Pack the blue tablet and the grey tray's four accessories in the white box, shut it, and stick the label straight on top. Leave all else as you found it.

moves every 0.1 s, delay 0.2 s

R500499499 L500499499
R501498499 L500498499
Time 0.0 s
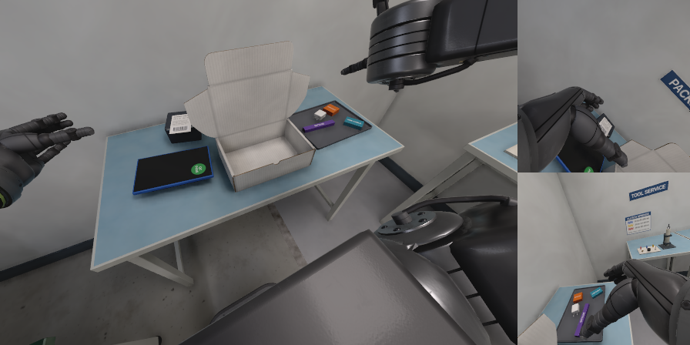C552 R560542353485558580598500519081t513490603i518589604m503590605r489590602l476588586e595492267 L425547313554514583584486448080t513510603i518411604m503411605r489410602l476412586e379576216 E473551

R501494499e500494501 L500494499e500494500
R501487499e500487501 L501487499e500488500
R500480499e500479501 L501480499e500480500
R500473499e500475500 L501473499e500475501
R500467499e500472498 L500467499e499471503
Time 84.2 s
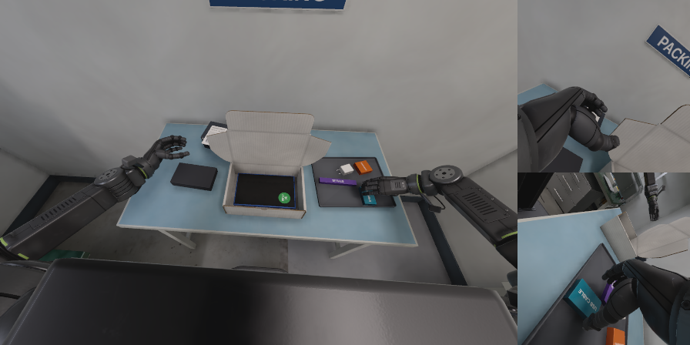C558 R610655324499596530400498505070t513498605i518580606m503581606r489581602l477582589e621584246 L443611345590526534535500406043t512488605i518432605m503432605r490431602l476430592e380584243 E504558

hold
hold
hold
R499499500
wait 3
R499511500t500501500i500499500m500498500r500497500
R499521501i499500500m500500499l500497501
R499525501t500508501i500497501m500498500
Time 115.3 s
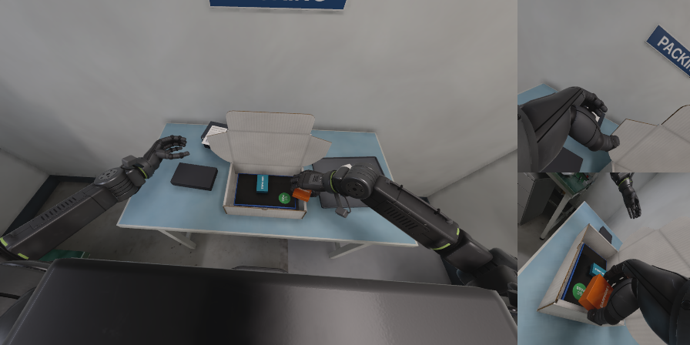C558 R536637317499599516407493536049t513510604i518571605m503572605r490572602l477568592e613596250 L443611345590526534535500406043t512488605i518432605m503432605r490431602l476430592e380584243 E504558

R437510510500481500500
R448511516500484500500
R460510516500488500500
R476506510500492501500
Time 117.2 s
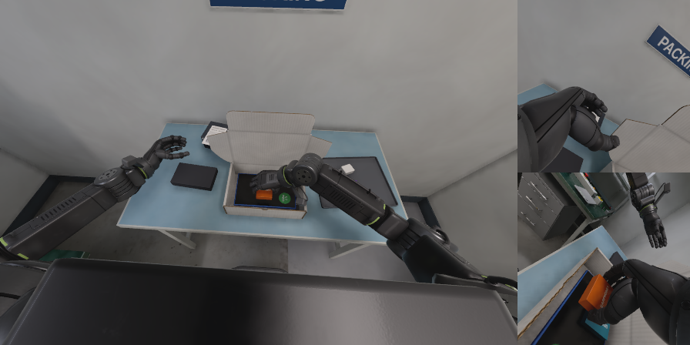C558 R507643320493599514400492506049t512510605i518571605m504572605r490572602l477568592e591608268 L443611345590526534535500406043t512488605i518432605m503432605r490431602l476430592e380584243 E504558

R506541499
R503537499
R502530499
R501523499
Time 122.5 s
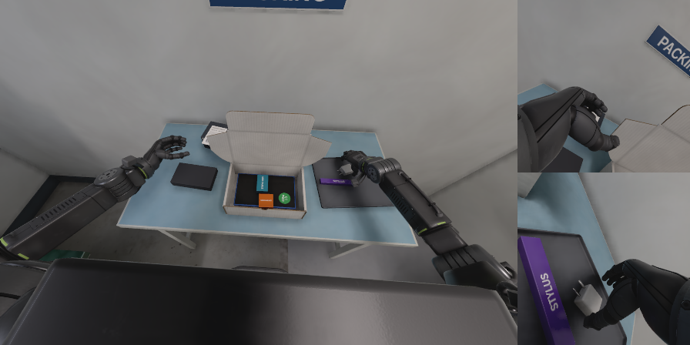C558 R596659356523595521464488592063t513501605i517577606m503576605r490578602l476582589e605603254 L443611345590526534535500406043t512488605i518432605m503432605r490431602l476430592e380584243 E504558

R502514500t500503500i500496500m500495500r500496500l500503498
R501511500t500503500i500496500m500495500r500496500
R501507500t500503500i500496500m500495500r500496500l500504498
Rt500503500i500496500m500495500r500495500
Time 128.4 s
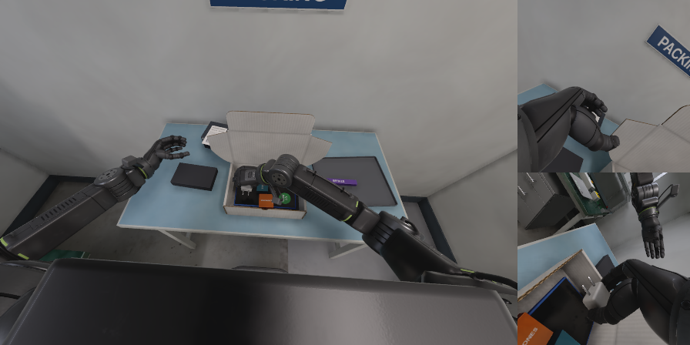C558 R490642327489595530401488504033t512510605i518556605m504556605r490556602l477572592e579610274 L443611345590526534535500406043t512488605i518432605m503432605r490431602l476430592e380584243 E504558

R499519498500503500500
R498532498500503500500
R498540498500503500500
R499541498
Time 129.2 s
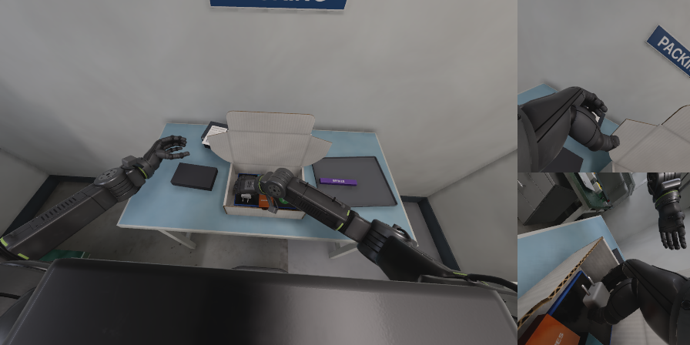C558 R489659327491595530401488508033t512510605i518556605m504556605r490556602l477572592e575614270 L443611345590526534535500406043t512488605i518432605m503432605r490431602l476430592e380584243 E504558

hold
hold
hold
hold
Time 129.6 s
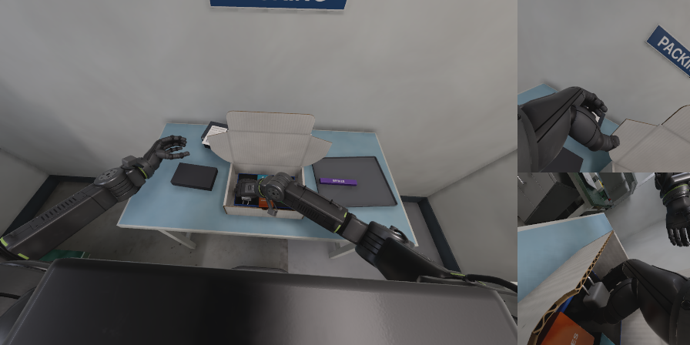C558 R489663327491595530401488508033t512510605i518556605m504556605r490556602l477572592e575614269 L443611345590526534535500406043t512488605i518432605m503432605r490431602l476430592e380584243 E504558

R501497499t500512499i500494499m500496499r500499500
R501492499t501500500i500499500m500499500r500499500
R501482499500501501500t500499500i500501500m500501500r500501500l500501500e501501498
R502471499500503501500t500499500i500502500m500502500r500502500e503501498
R507457498500507500500t499499500i500503500m500503500r500503500
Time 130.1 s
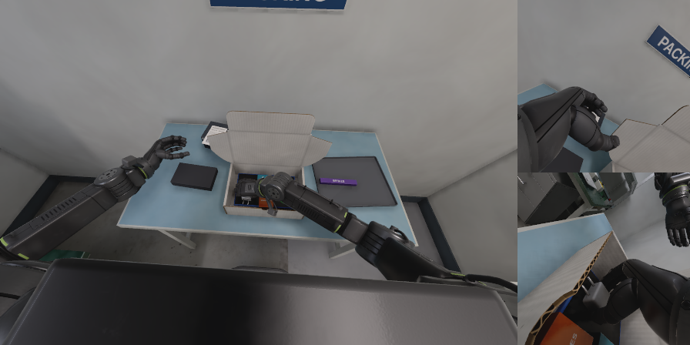C558 R489661327491595530401488508036t513508605i518557606m504556606r490556602l477572592e575614269 L443611345590526534535500406043t512488605i518432605m503432605r490431602l476430592e380584243 E504558

R514449498500511500500t500498500i500503500m500503500r500503500l501501500
R530455498500516499500t500494500i500512500m500512500r500511500l500508497
R545468497500521499500t500493500i500514500m500515500r500512500l499510496
R557481496499524499500t500496500r500512500l499507497
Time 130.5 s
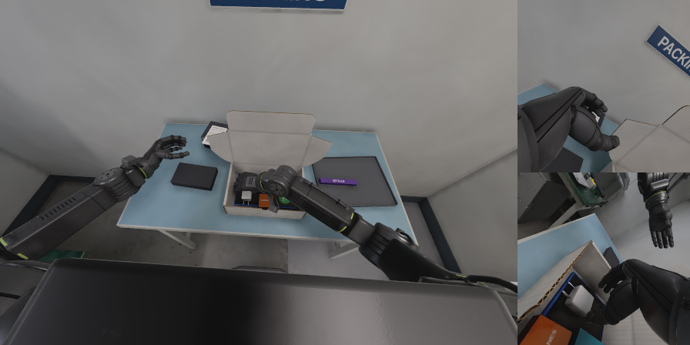C558 R493647327494595531402488518044t513506605i518562606m504562606r490561602l478575591e578614268 L443611345590525534535500406043t512488605i518432605m503432605r490431602l476430592e380584243 E504558

R562489496499525499500t500501500r500507500l500502500
R564493496499525499500t500503500l500499501
R565494496500525499500
R565495496500525499500l500496502
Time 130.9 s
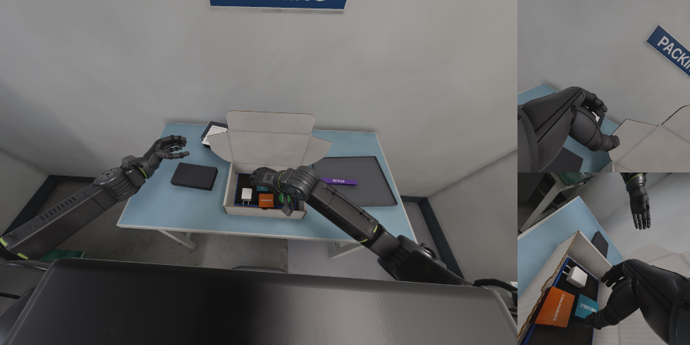C558 R511642326502595530410489543058t513503605i518573606m504574606r490573603l477582589e588614258 L443611345590526534535500406043t512488605i518432605m503432605r490431602l476430592e380584243 E504558

R566495495500526499500l500495502
R566495495499526499500
R566495496499526499500
R566496497499525499500
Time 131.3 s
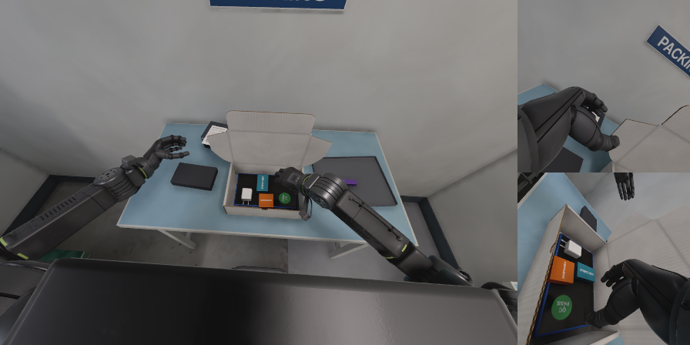C558 R531640324511596528425489566057t513504605i518573606m504574606r490574602l477577591e598611247 L443611345590525534535500406043t512488605i518432605m503432605r490431602l476430592e380584243 E504558

R565497498499525499500
R563499502499525498500
R560502507499526498500
R556507515499526498500
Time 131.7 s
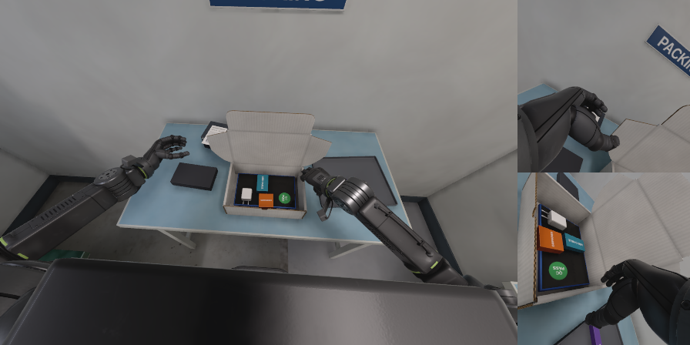C558 R552639324518596522446491583057t513504605i518573606m504574606r490574602l477576591e605607238 L443611345590526534535500406043t512488605i518432605m503432605r490431602l476430592e380584243 E504558

R553512522499526499500
R549517531499526499500
R546521537500526499500
R542524539500525499500
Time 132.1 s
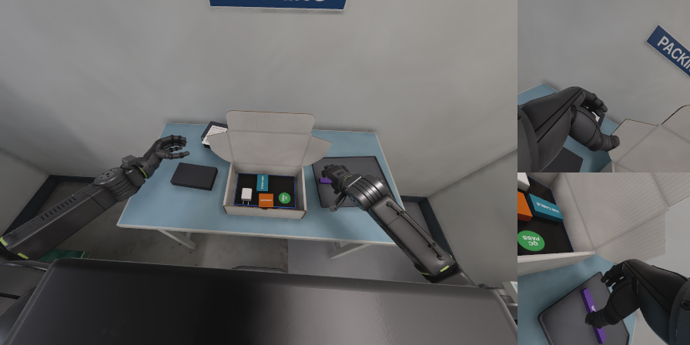C558 R569642330524596515471492595057t513504605i518573606m504574606r490574602l477576591e605607237 L443611345590526534535500406043t512488605i518432605m503432605r490431602l476430592e380584243 E504558

R537526537500524499500
R526527527499520499500
R515526516499516499500
R506520506500510499500
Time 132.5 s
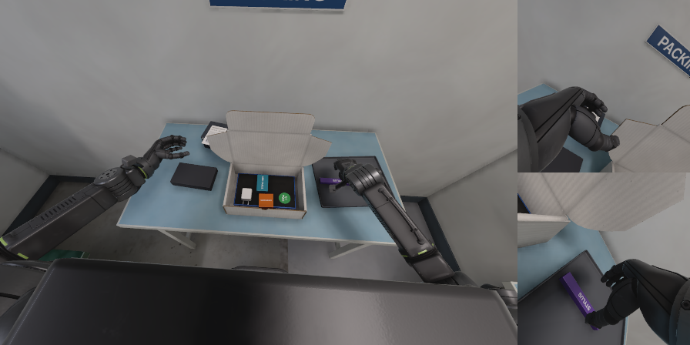C558 R581649341528596508496493600057t513504605i518573606m504574606r490574602l477576591e598612244 L443611345590526534535500406043t512488605i518432605m503432605r490431602l476430592e380584243 E504558

hold
hold
hold
hold
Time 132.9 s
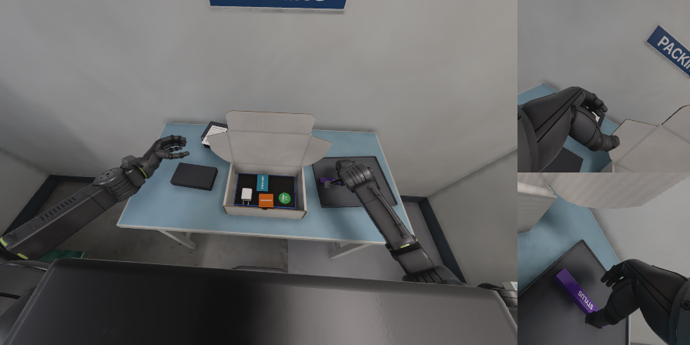C558 R582654343529596505505493600057t513504605i518573606m504574606r490574602l477576591e594614246 L443611345590526534535500406043t512488605i518432605m503432605r490431602l476430592e380584243 E504558

hold
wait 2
R502508500t500503500i500496500m500495500r500496500l500494500
R503516500
R504520499t500503500m500495500r500496500l500495500
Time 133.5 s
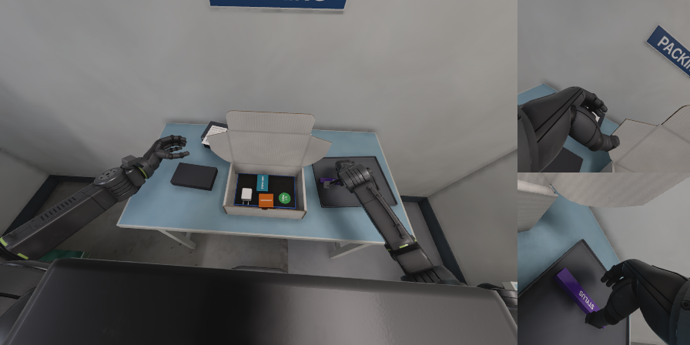C558 R582654343529595505505493600056t513504605i518573606m504574606r490573602l477576591e593614246 L443611345590526534535500406043t512488605i518432605m503432605r490431602l476430592e380584243 E504558

R503519499t500503500i500496500m500495500r500495500l500495500
R503518499t500504500i500496500m500495500r500495500l500494500
R502517499i500495500m500494500r500495500
R502515500t500504500i500495500m500494500r500495500l500495500
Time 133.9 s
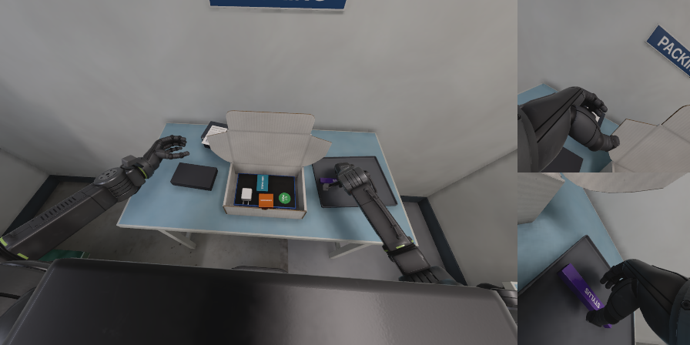C558 R583660343529595505505493600048t513508605i518569606m504568606r490569603l477569592e592615245 L443611345590526534535500406043t512488605i518432605m503432605r490431602l476430592e380584243 E504558

R502512499t500504500i500494500m500494500r500495500l500494500
Rt500504500i500494500m500494500r500494500
R501503499t500505500i500494500m500494500r500494500l500495500
Rt500505500i500494500m500494500r500494500l500495500
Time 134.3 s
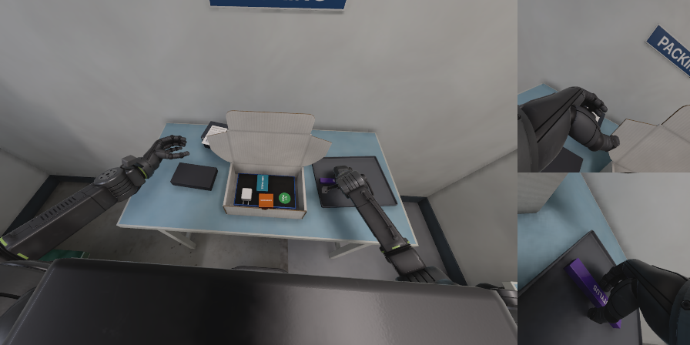C558 R584665343529595505505493600035t513513605i518562606m504560606r490561603l477561592e591616245 L443611345590526534535500406043t512488605i518432605m503432605r490431602l476430592e380584243 E504558

Rt500506500i500494500m500494500r500494500l500495500
Rt500506500i500494500m500494500r500494500l500495500
Rt500507500i500494500m500494500r500494500l500495500
Rt500507499i500493499m500494499r500494500l500495500
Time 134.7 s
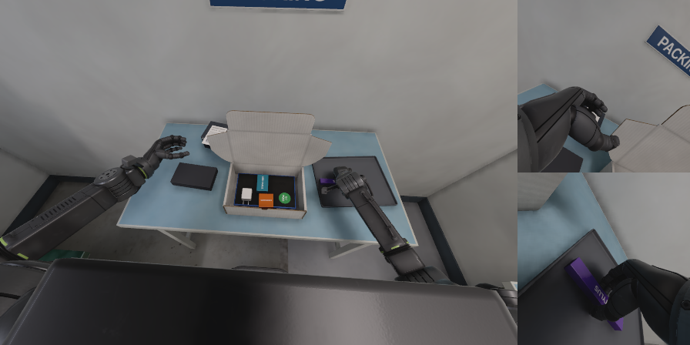C558 R584666343529595505505493600024t512517605i518554606m504553606r490554603l476555592e591616246 L443611345590526534535500406043t512488605i518432605m503432605r490431602l476430592e380584243 E504558

Rt501502499i500493499m500499499r500494499l500495500
Rt501509498i500496499m500497498r500494499l500494500
Rt502518496i499494498m500496498r500498499
Rt502526493i499491496m500494498r500498499
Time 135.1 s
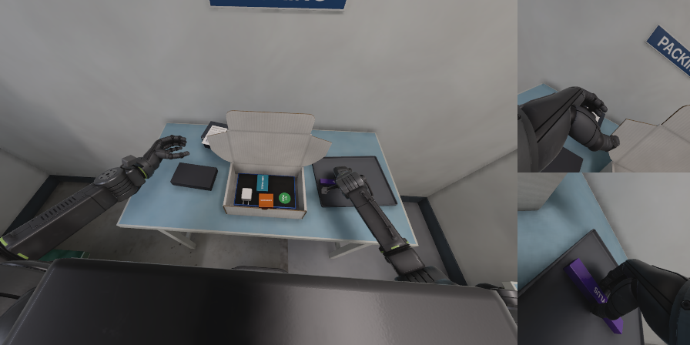C558 R584666343529595505505493600019t512518605i518550606m504550606r490548603l476549592e591616246 L443611345590526534535500406043t512488605i518432605m503432605r490431602l476430592e380584243 E504558

R500500499500501500500t502526492i499489496r500497499
Ri500487495m500492497l501499500
hold
R501498499500500500500
